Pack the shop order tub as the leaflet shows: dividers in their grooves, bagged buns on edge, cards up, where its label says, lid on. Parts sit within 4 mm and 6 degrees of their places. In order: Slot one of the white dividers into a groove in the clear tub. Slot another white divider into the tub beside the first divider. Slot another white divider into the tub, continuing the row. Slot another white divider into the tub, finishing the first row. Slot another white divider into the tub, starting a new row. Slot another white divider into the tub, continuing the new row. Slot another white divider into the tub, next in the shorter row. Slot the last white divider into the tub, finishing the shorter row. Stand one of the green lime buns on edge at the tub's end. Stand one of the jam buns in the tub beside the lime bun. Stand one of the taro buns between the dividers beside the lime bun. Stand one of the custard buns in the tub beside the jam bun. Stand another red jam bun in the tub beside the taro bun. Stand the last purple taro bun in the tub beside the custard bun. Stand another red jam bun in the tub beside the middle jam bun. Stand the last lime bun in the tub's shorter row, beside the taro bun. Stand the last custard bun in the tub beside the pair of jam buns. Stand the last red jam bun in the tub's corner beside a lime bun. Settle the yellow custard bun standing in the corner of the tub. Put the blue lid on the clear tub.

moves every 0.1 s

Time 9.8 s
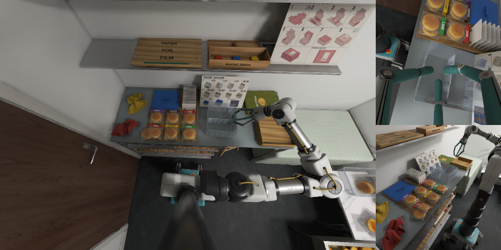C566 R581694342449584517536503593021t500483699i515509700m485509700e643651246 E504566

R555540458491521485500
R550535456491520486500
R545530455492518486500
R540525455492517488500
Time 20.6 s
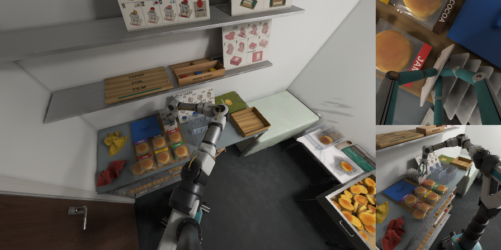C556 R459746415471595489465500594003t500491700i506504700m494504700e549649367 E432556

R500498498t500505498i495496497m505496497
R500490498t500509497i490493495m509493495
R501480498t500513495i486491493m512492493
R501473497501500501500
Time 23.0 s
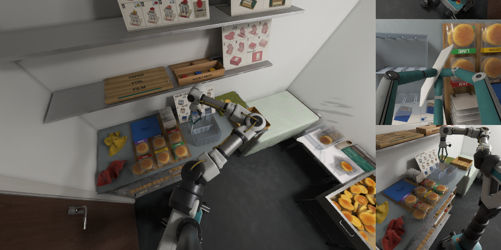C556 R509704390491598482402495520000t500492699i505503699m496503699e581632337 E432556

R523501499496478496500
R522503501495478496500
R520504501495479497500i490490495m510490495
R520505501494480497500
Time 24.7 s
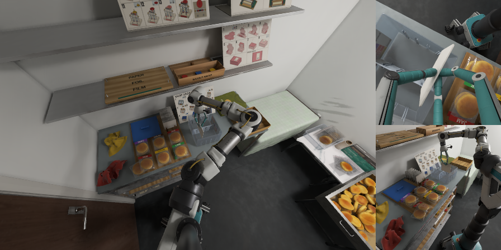C556 R524716389510595470404501471000t500491699i505502699m495502699e577631341 E432556

R500531496
R500524497e497508506
R500522499e497510507
R500526499
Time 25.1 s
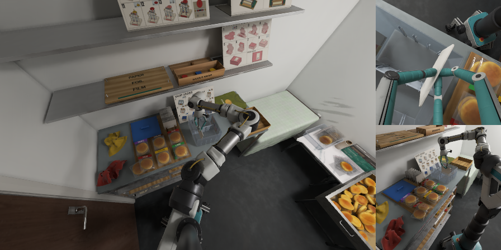C556 R525725388510595470404501471000t500491699i505502699m495502699e577633342 E432556

R499531499
R499537499
R499538499
R500535499
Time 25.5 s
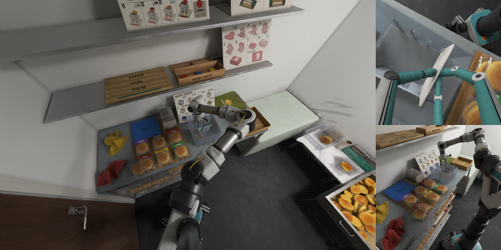C556 R525739388510595470404500471000t500491699i505502699m495502699e575635345 E432556

R500529499t500512496i491490495m508490495
R500518499
hold
hold
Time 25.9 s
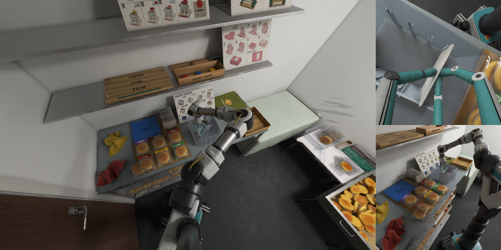C556 R525747388509595470404500471000t500491699i505502699m495502699e573636347 E432556

hold
hold
R499499498t500506498i496495498m504495498
R499498499t500500499i500500501m500500501
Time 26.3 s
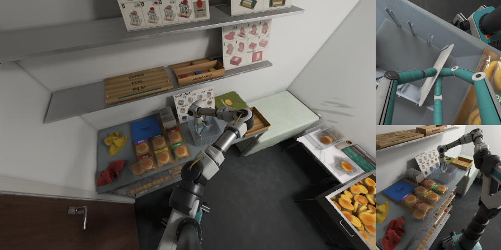C556 R524747388509595470404500471001t500490699i505502699m495502699e573636347 E432556

R500488499t500499500i501500500m499500500
R500475499t500499500i501501500m499501500
R499459499500501500500t500499500i502501499m498501499e507497492
R497452499501502500500t500498500i503501500m497501500
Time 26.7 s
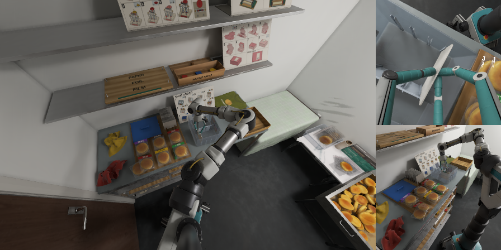C556 R524738388509595470404501472005t500488699i507504699m493504699e574635345 E432556

R491457501502506500500t500493500i508504500m492504500
R484468503503511500500t500494500i507504500m493504500
R476482505504516501500t500498500
R471492507504519502500t500501500i502502500m498502500
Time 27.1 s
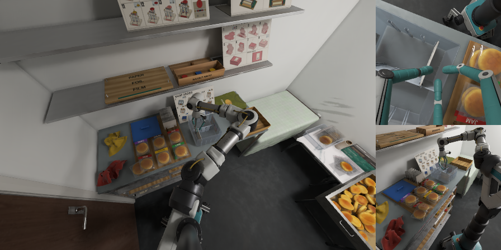C556 R518728390505596473401501485020t500483699i514507699m486507699e576633343 E432556

R468498508504521502500t500501500
R467500508504522502500
R466502508504523502500
R465503508504523502500
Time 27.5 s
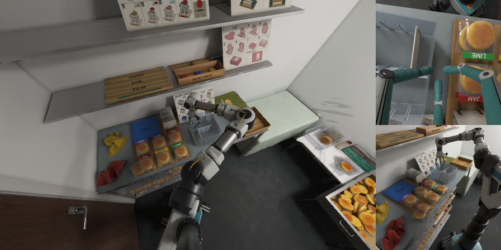C556 R508729393498597477400499508021t500483699i515508699m485508699e573634346 E432556

R465505508504523502500e489509513
R464506509503523502500
R463508509502523502500
R463508509502523502500
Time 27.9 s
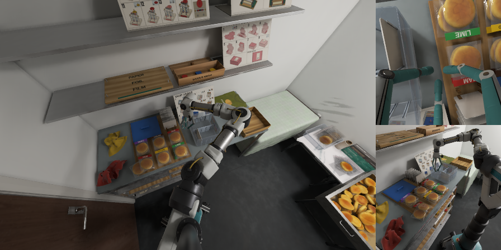C556 R494731397489598482407497538021t500483699i515508699m485508699e570636350 E432556

R462510508501523502500
R462511508501522502500
R461513510500523502500
R461513511500523502500
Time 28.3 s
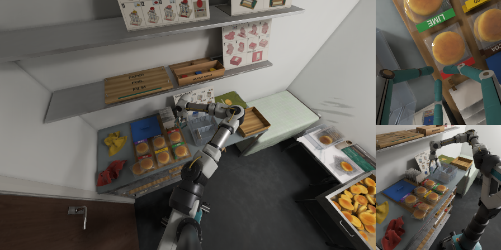C556 R481735402484598487421495561021t500483699i515508699m485508699e564639356 E432556

R462511514499523502500
R463509517499523503500
R464506522499523504500
R466503526498522504500
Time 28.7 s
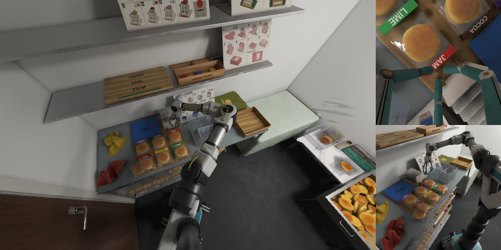C556 R468739409477597490441494580021t500483699i515508699m485508699e557643361 E432556

R468500530497522504500
R471498531497520504500
R476497528498517504500
R482496522498513503500
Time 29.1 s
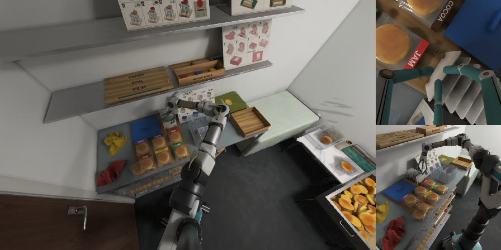C556 R458739419471595492461496592021t500483699i515508699m485508699e549648366 E432556

R490497513499508502500
hold
hold
hold
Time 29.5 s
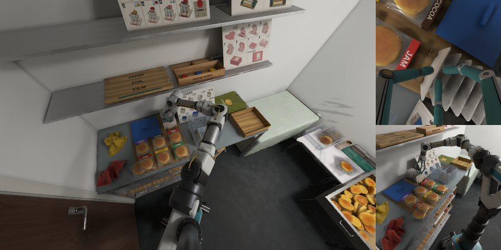C556 R456738422470595493465496594021t500483699i515508699m485508699e547649368 E432556

hold
hold
R500506500501501500500
R501513501
R501517500501501501500
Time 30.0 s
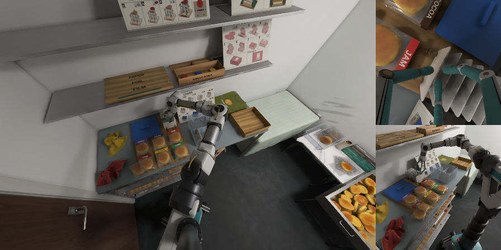C556 R456740422470595494466495594021t500483699i515508699m485508699e546650368 E432556

R501515499
R501509499
hold
hold
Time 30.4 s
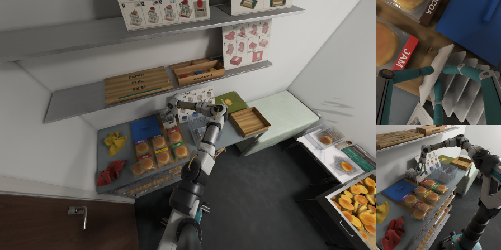C556 R456745423469595494466495594021t500483699i515508699m485508699e546650368 E432556

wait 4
R501498498
hold
hold
R501499497t500504500i496498500m504498500
R501500497
Rt500504500m504498500
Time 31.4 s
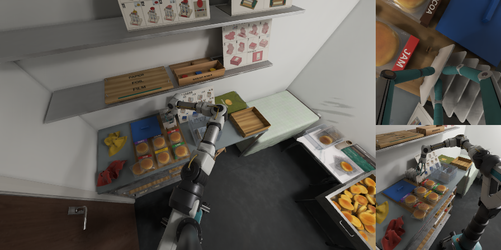C556 R456745422469595494466495594014t500487699i512507699m488507699e546650368 E432556

Rt500504500i496498500m504498500
R500499498t500504500m504498500
Rt500504500i496498500m504498500
Rt500504500i496498500m504498500
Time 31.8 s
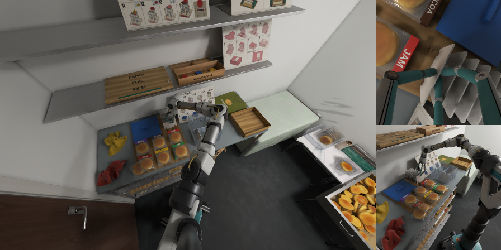C556 R456745422469595494466495594006t500491699i508505699m492505699e546650368 E432556

R500497498t500499500i496497500m504497500
R501489498i496497500m499499500
R501481498i496496500
R502474495501500501500t500507498i495497497m505497497
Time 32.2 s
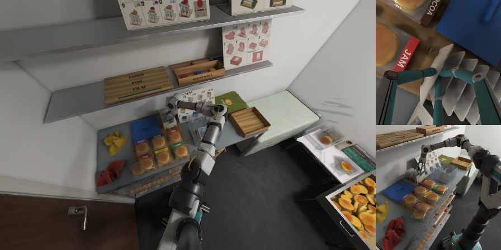C556 R456743422469595494466495594004t500489700i505503700m493504700e547649367 E432556

R504473489503498502500t500511497i491495495m512493495e514495493
R512477475506495504500t500514495i488492493m516491493
R521480463509491506500t500511496m514491494
R530479457510487506500
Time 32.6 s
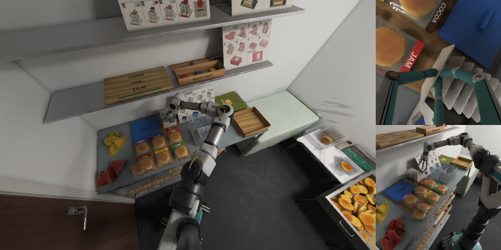C556 R458736418467594497463489592000t500492699i504503699m495503699e556645362 E432556

R535474458510483504500
R537470467507480501500
R537467476505479498500
R537465483503479496500e522495479
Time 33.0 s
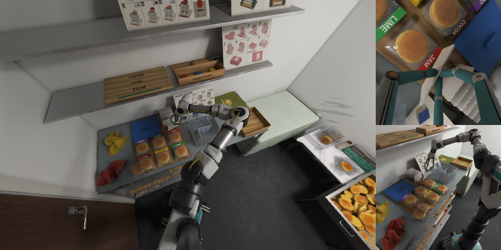C556 R471726405463593501444477580000t500492699i504503699m495503699e570636351 E432556

R537465486502479495500
R536465487501479495500
R536466488501478495500
R536468488501478495500
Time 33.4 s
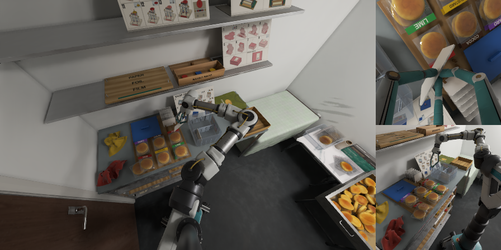C556 R484715400469595495425479563000t500492699i504503699m495503699e576635344 E432556

R536471489501478495500
R537474490500479495500
R536477491499479495500
R536481492499479495500i489493495
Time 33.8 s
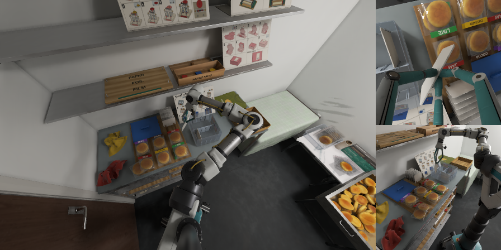C556 R497706397476596488411483541000t500492699i504503699m495503699e579633339 E432556

R536485493499479494500
R536489494498479494500e502502498
R536492495498479494500
R536496496497479495500t500511496i488492494
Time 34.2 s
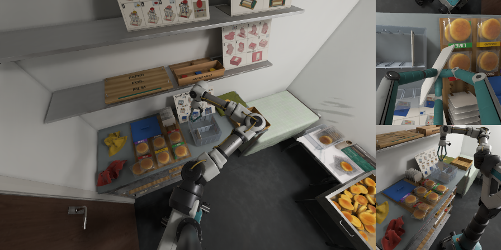C556 R510702394486597482402489518000t500492699i504503699m495503699e581633337 E432556

R536500497497479495500
R536503497496479494500
R536506499496480494500
R535509499495480494500e494490504
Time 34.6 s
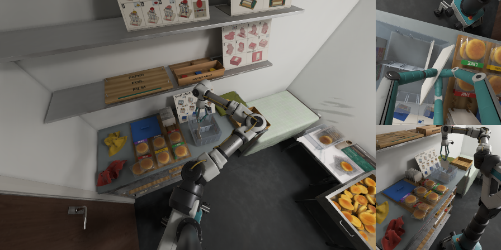C556 R523703393497597476400495494000t500492699i504503699m495503699e581633336 E432556

R533510500495482495500e493487504
R528509499496485496500
R521507499497488497500
R512503499498493498500
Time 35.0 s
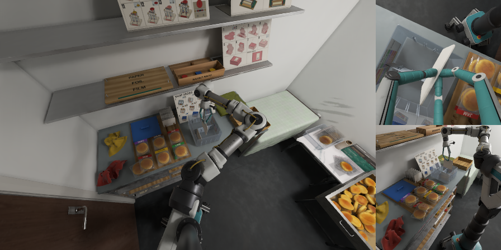C556 R534706393506595471403499475000t500492699i504503699m495503699e580629336 E432556

R505501499
R500499499500499499500
hold
hold
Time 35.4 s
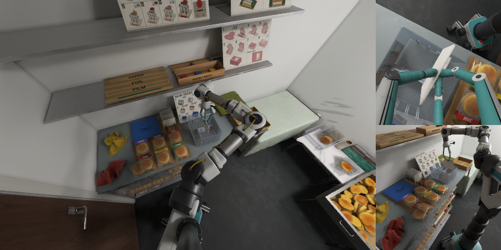C556 R536707393508595470404499472000t500492699i504503699m495503699e580629336 E432556

hold
hold
R499499499
R498499499
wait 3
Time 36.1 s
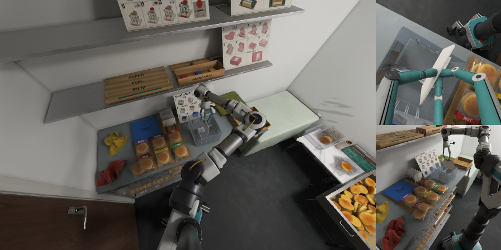C556 R535707393508595470404500472000t500492699i504503699m495503699e580629336 E432556

R499508498502499500500
R499519497503499501500
R500532496503499501500
R500538495
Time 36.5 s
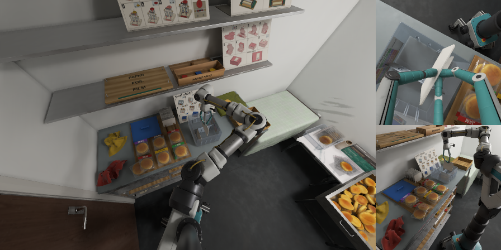C556 R535714393508596473404500471000t500492699i504503699m495503699e581630336 E432556

R500536496
R500530497
R500524498
R500522498
